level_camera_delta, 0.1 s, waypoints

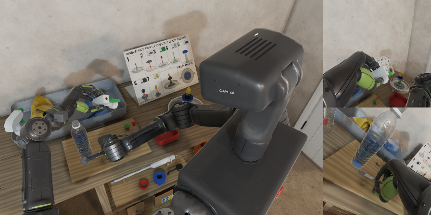R -227 829 595, -8 99 14, -44 -17 88, 0, tips 17 37 106, 19 52 108, 6 44 64, -9 41 58, -21 41 52. L -200 522 589, 71 54 46, 13 54 -83, 22, tips 15 -27 124, 21 -64 125, 5 -64 125, -12 -63 122, -28 -60 109. Base. Camera 1694, 1 68 73, 100 -1 0

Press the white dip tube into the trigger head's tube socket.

R500493500500500500500t502509496i501491495m500501498r499501498l500500499 L500500500499500501486t499469488i499519493m500510496r501505499l501500500 B500500500
